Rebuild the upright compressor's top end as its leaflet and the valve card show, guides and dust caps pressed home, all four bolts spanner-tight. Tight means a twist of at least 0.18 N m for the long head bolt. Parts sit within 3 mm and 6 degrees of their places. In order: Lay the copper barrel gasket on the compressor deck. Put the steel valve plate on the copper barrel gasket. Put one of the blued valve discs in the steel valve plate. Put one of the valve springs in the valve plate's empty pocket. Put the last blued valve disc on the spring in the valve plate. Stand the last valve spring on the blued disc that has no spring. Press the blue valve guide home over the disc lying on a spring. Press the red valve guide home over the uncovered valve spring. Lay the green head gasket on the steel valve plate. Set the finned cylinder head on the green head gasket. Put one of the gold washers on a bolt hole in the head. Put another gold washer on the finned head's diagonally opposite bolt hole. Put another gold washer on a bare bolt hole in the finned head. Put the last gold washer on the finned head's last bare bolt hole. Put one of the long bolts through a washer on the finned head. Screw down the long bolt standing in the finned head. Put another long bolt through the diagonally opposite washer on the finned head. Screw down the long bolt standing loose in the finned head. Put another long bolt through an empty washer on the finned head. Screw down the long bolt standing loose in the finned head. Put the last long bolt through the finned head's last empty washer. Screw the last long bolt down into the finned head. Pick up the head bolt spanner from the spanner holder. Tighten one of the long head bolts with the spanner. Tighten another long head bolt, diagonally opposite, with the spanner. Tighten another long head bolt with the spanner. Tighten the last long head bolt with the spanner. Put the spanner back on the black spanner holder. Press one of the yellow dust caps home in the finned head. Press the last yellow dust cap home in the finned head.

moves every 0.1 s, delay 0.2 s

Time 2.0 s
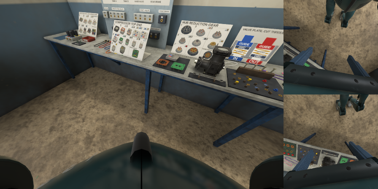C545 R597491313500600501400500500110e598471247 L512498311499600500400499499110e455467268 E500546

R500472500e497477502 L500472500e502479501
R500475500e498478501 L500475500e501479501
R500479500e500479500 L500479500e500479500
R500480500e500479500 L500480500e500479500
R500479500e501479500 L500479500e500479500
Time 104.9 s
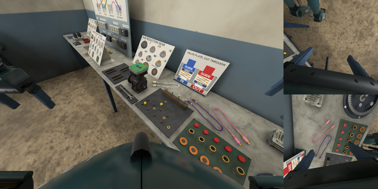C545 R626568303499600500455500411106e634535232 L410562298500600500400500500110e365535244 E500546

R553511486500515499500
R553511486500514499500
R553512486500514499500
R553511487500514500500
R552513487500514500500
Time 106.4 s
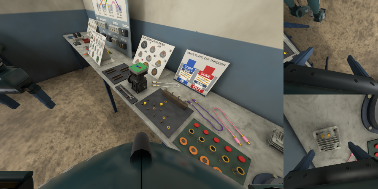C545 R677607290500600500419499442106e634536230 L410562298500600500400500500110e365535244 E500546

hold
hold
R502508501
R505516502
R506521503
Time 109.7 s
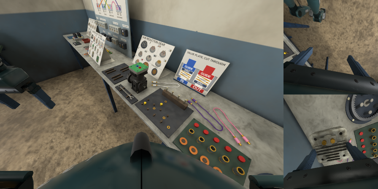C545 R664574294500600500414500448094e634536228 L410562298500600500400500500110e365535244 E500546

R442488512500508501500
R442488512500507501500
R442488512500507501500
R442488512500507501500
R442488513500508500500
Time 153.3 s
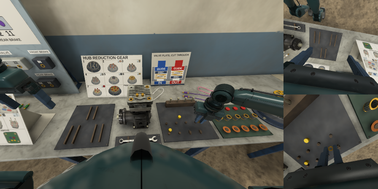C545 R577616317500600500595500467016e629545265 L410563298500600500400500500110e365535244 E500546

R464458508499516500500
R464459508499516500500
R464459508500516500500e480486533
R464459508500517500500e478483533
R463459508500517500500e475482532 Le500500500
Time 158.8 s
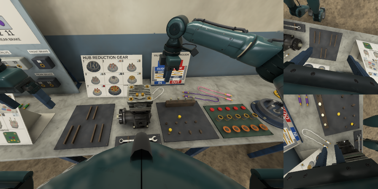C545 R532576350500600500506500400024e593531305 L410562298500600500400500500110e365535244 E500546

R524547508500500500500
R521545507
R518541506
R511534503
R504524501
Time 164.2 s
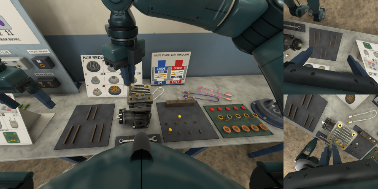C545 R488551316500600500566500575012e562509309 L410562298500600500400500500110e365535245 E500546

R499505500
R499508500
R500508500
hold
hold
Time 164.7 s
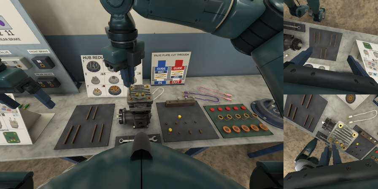C545 R488553316500600500566500575012e562510309 L410562298500600500400500500110e365535245 E500546

hold
R500511500
R500522500
R500531500
R499533500e501513504
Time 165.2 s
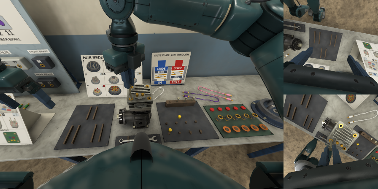C545 R488557316500600500566500575012e562513311 L410562298500600500400500500110e365535245 E500546

R500527500
R500517500
R500508500
hold
R499501499
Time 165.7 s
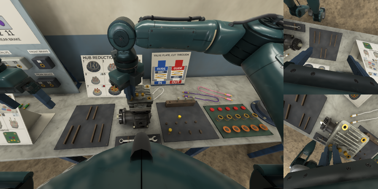C545 R488570317500600500566500575012e563518312 L410562298500600500400500500110e365535245 E500546

hold
R500500500
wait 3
R500500500500500500510
R500500500500500500507
hold
hold
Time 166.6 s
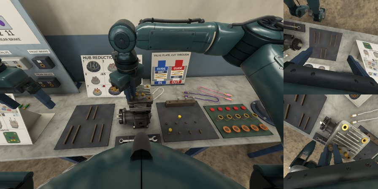C545 R488570317500600500566500575019e563518312 L410562298500600500400500500110e365535245 E500546

hold
R499497500
R499493499500499500500
R499493499500485500500
R500497500500468500481
R500503500500471500500
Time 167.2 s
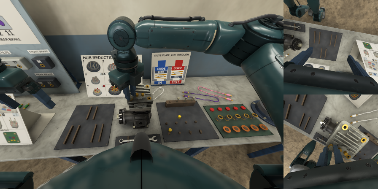C545 R488568316500600500560500580019e563518312 L410562298500600500400500500110e365535245 E500546

R500507500500488500500
R500506500500516500500e501497499
R500505500500542500500e500492498
R500505500499555500500e500492498
R500504500499558500500e500493498
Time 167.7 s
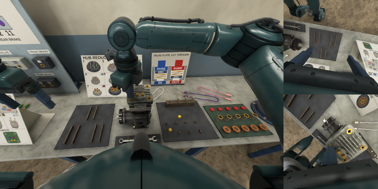C545 R487569317499600501561500579000e563518312 L410562298500600500400500500110e365535245 E500546

R501505499499559499500e500492498
R501505499500559499500e498492498
R501505499499559500500e499491497
R500505498499558500500e500489496
R500505498499559500500
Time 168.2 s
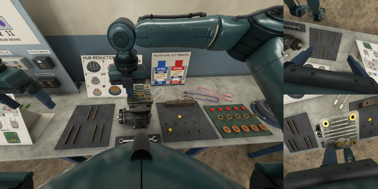C545 R487569317499600501599501487000e563513311 L410563298500600500400500500110e365535245 E500546

R500505498499559499500
R500505498499558500500e498490496
R500505498499558500500e497487495
R499505498499559500500e497488495
R499505498499559500500e496488495
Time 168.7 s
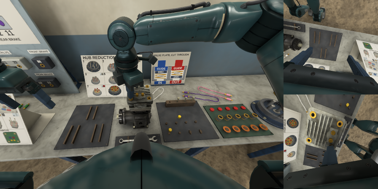C545 R488569317499600501538501408000e562506308 L410562298500600500400500500110e365535245 E500546

R499505498499559500500e496488495
R499505498499558500500e495487494
R498505498499558500500e495487493
R498505498499559500500e494487492
R498505499500559500500e493486492
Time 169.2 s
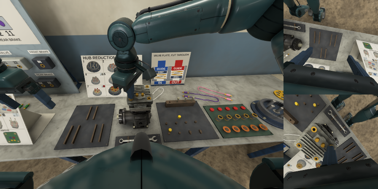C545 R488569317500600501439501420000e560499305 L410562298500600500400500500110e365535245 E500546

R498505499500559500500e493485491
R498505499500559501500e492485490
R498505500500559501500e491485489
R498505500499558500500e490485489
R499505500499557500500e489485488
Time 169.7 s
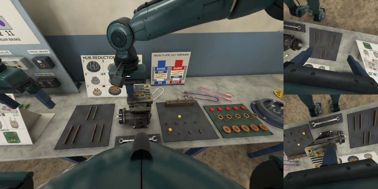C545 R488569317500600501401500513000e557491299 L410562298500600500400500500110e365535245 E500546

R499505501500540500500
R499505501500518500500
hold
hold
R499500501
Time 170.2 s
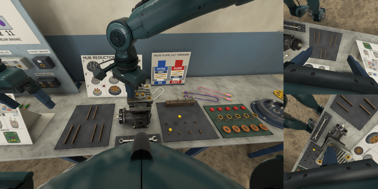C545 R488569317500600500423500564000e554486296 L410562299500600500400500500110e365535245 E500546

R499497501500497500500
R499496501501477500500
R500498499501456501500e509511510
R501500499500445501500
R501500500500443500500e509517513
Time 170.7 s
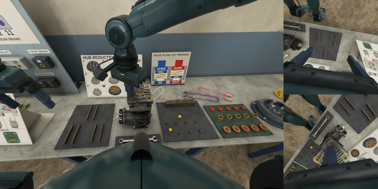C545 R487568316500600500407500537000e556489297 L410562298500600500400500500110e365535245 E500546

R500500501500443500500
R499500501500443500500e505516510
R500501500500442500500
R500500500500442500500e504515509
R500500500500443500500
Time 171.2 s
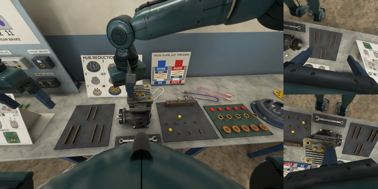C545 R487568317500600500415500447000e560496303 L410562298500600500400500500110e365535245 E500546

R500500500500443500500e502514507
R500501500500442500500
R500500500500442500500e502513506
R500500500500443500500
R500500500501443500500e501512505
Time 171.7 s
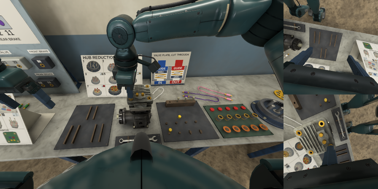C545 R488568316500600500515500401000e562505308 L410562298500600500400500500110e365535245 E500546

R500501500500442500500
R500500500500442500500e501511504
R500500500500443500500
R500500499500443500500
R500501500500442500500e501512504
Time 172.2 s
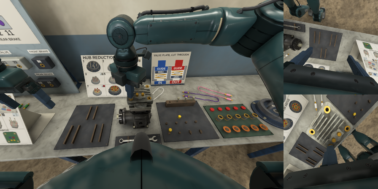C545 R488568317500600500593500463000e563512310 L410562298500600500400500500110e365535245 E500546

R500501500500442501500
R499500500500443501500e501507502
R500501500500446500500
R500504500500465500500
R500507500500491500500
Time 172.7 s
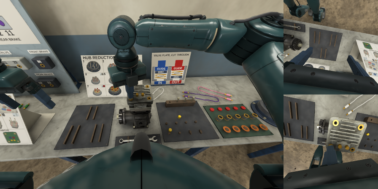C545 R487568316499600500585500553000e563517312 L410562298500600500400500500110e365535244 E500546

R500505500500521500500
R500504500500545500500e500493498
R500504500500556500500e500489497
R500504500500559499500e499489497
R500504500499559499500e498492498
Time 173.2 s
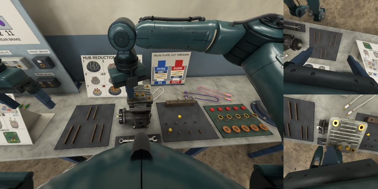C545 R487569317499600500594501534000e563517312 L410562298500600500400500500110e365535245 E500546

R500504499499559500500e500491497
R500504499500559500500e500491497
R500504499500559500500e499491497
R500504499499558500500e498489496
R500504498499558500500e498487495
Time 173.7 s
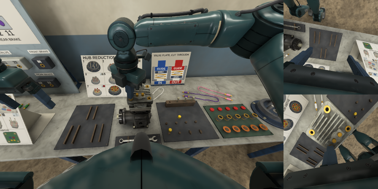C545 R487569317500600501577501436000e563512310 L410562298500600500400500500110e365535245 E500546

R500504498499559500500e497488495
R500504498499559500500e497488495
R500504498499559500500e496488495
R499504498499559500500e496487494
R499504498499559500500e495487494
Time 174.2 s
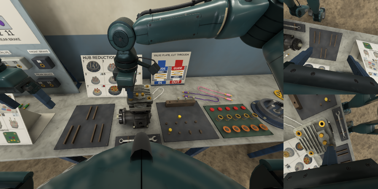C545 R488569317500600501472501404000e562504307 L410562299500600500400500500110e365535245 E500546

R499504498499558500500e495487493
R499504498499558500500e494486492
R499504498499559500500e493485491
R499504499499559500500e492485491
R498504499500559500500e492485490
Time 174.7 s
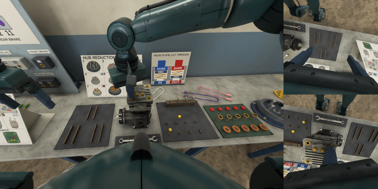C545 R488569317500600500403500475000e559496302 L410562298500600500400500500110e365535245 E500546

R498504499500559500500e491484489
R498504499500559500500e490484488
R499504500500559500500e489484487
R499504500500555500500e488485487
R499504500500536500500e492491492
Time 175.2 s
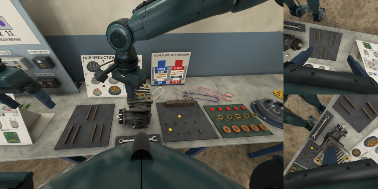C545 R488569317500600500430500572000e554487296 L410562299500600500400500500110e365535245 E500546

Re496497497
hold
hold
R499500500
R499497500500497500500
R499497500500478501500
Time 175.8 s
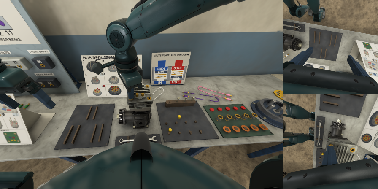C545 R488569317500600500456500590000e553485294 L410562298500600500400500500110e365535245 E500546

R500498500500456501500e510512511
R501500501500445500500
R500500501500443500500e509516513
R500500500500443500500
R500500500500442500500
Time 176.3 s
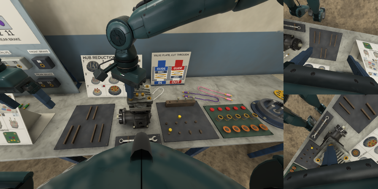C545 R488568317500600500411500546000e556489298 L410562298500600500400500500110e365535245 E500546

R500500500500442500500e506517511
R500500500500443500500
R499500500500443500500e504514508
R500501500500442500500
R500501500500442500500e503514507
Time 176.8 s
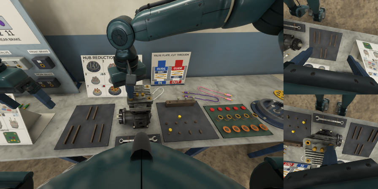C545 R488568316500600500415500447000e560498304 L410562298500600500400500500110e365535245 E500546

R500501500500443500500
R500500500500443500500
R500500500500443500500e502514506
R500500500500442500500
R500500500500442500500e501510504
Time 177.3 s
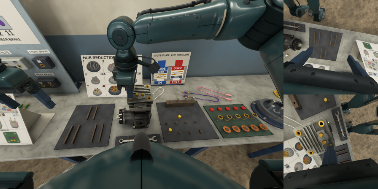C545 R488568316500600500514500401000e562508308 L410562298500600500400500500110e365535244 E500546

R500500500500443500500
R500500500501443500500
R500500500500442500500e502510503
R500500500500442500500
R499500500500443500500
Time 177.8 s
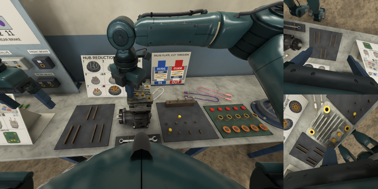C545 R488568316500600500589500453000e563513310 L410562298500600500400500500110e365535244 E500546

R500500500500443500500e500510503
R500500500500442500500
R500501500500446500500e501508502
R500505499500466500500
R500507500500490500500
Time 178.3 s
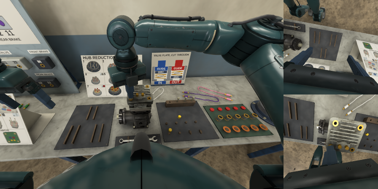C545 R488568317500600500580500560000e562519312 L410562298500600500400500500110e365535245 E500546

R500506500500521500500
R500504500500545500500e501496499
R500504500500556500500e500492498
R500504500499558500500e501490497
R500505500499559500500e501490497
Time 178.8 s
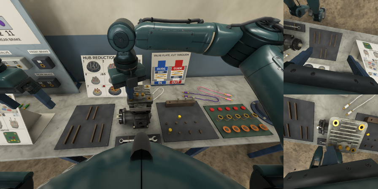C545 R487569317500600501597500524000e563518312 L410563298500600500400500500110e365535245 E500546

R500505499500559500500
R501505499500559499500
R501505499499559500500e499491497
R501505499499559500500e499489496
R500505498499559500500e498489496
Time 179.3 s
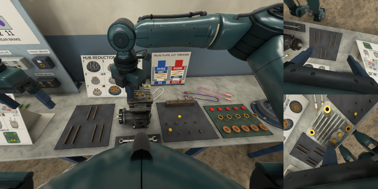C545 R487569317500600501569501428000e563512310 L410562298500600500400500500110e365535245 E500546

R500505498499558499500e497489496
R500505498499558500500e497489496
R500505498499559500500e498489496
R500505498499559500500e497488495
R499505498499559500500e496487494
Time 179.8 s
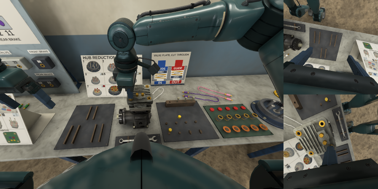C545 R488570317500600501472501404000e562506308 L410562299500600500400500500110e365535245 E500546

R499505498499559500500e495488494
R499505498499558500500e495487493
R499505498499558500500e494486492
R498505498499559500500e493485492
R498505499500559500500e493485491
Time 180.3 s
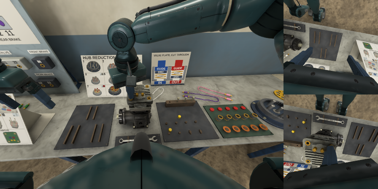C545 R488569317500600501403500475000e560498304 L410562298500600500400500500110e365535245 E500546

R498505499500559500500e492485490
R498505499500559500500e491485489
R498505499499559501500e490484489
R498505500500555501500e489485489
R498505500500535500500
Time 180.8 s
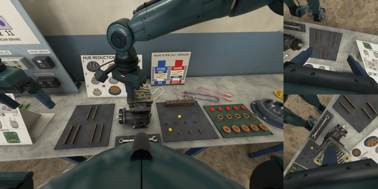C545 R488570317500600500431500572000e556489298 L410562299500600500400500500110e365535245 E500546

R499505500500514500500
hold
hold
R499500500
R499497500499497500500
R499496501500479500500
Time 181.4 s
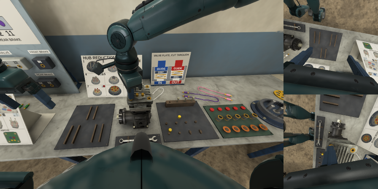C545 R488570317500600501456499590000e554487296 L410563298500600500400500500110e365535245 E500546

R500498500500458500500e508511509
R500500500500447501500
R500500500500446500500
R500500501500446500500e506515510
R499500500500445500500
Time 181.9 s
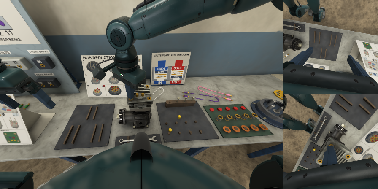C545 R488569316500600500418500557000e557491299 L410562298500600500400500500110e365535245 E500546

R499500500500445500500
R500500500500445500500e505515509
R501500500500445500500
R500501500500445500500e503513507
R500501500500446500500
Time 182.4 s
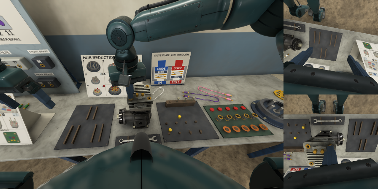C545 R487568316500600500407500462000e560499305 L410562298500600500400500500110e365535245 E500546

R500500500500446500500
R500500500500445500500e502513505
R500500500500445500500
R500500500500445500500e501510504
R500500500500445500500
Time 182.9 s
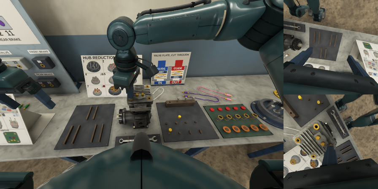C545 R488568317500600500491500400000e562508309 L410562298500600500400500500110e365535245 E500546

R500501500500445500500
R500501500500445500500e501511504
R500500500500446500500
R500500500500446500500
R500500500500445500500e500508502
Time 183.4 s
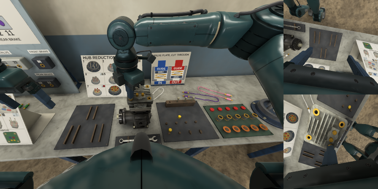C545 R488569317500600500579500439000e563514311 L410562298500600500400500500110e365535244 E500546

R499500500500445501500
R499500499500445501500
R500500500500445500500e501508502
R500500500501445500500
R500501500501449500500
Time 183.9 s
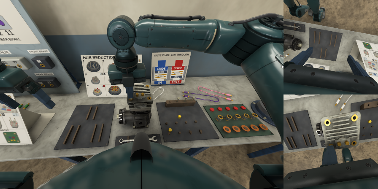C545 R487568316500600500594500533000e563519312 L410562298500600500400500500110e365535245 E500546

R500505500500467500500
R500507500500491500500
R500505500500521500500e502496499
R500504500500545500500
R500504500499557500500
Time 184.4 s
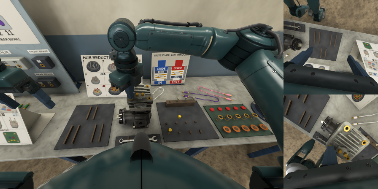C545 R487569317500600501564500577000e562521313 L410562298500600500400500500110e365535245 E500546

R500504500499559500500e501492498
R500504499499559500500
R500504499500559500500
R500504499499559500500e500492498
R500504498499558500500e499490497
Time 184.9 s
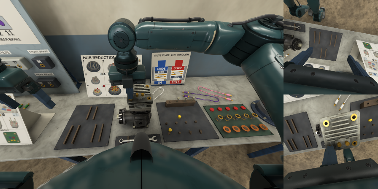C545 R487570317499600501600501499000e563517312 L410562298500600500400500500110e365535245 E500546

R500504498499558500500e499490497
R500504498499559500500e499490497
R500504498499559500500e498490497
R499504498499558500500e497489496
R499504498499558500500e497490496
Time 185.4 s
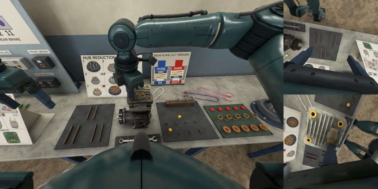C545 R488570317499600501539501408000e563511310 L410562298500600500400500500110e365535244 E500546

R499504498499559500500e497489496
R499504498499559500500e497489496
R498504498499559500500e496488495
R498504498499559500500e496487494
R498504499499558500500e496486493
